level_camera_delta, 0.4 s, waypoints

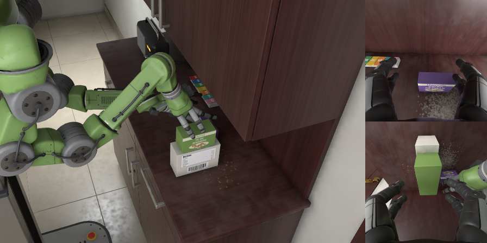R 50 836 930, 39 91 15, -37 0 93, 86, tips 18 -51 146, 18 51 147, -18 51 146, -18 -51 147. L 108 940 1116, 84 43 34, 37 0 -93, 122, tips 18 69 147, 18 -69 147, -18 -69 147, -18 69 146. Camera 1942, 2 67 74, 100 -3 0

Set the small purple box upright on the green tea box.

R522488434500500500498t500502500i500499500m500499500r500501500 L512517473501501499501i500500500m500501500r500500500
